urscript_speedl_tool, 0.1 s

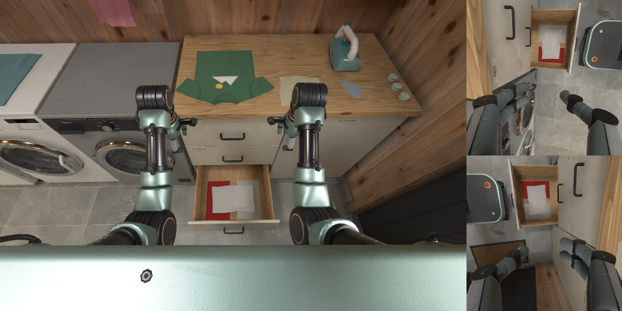R 183 600 412, -3 99 14, -2 -14 99, 48, tips 0 -33 145, 12 32 147, -12 32 147. L -188 599 403, 3 99 14, 3 14 -99, 48, tips 0 33 145, 12 -32 146, -12 -32 146. Base. Head 0 60. Camera 1562, 0 87 50, 100 0 0

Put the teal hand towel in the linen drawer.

speedl(in_tool([0.001, -0.002, -0.016, 0.00, 0.00, 0.00]), a=5) # right
rq_move(158) # right
set_thumb([0.000, 0.000, 0.000]) # right
set_index([0.000, 0.000, 0.000]) # right
set_middle([0.000, 0.000, 0.000]) # right
speedl(in_tool([0.001, -0.001, -0.014, 0.00, 0.00, 0.00]), a=5) # left
rq_move(158) # left
set_thumb([0.000, 0.000, 0.000]) # left
set_index([0.000, 0.000, 0.000]) # left
set_middle([0.000, 0.000, 0.000]) # left
set_base([0.000, 0.000, 0.00])
set_head([0.00, 0.00])
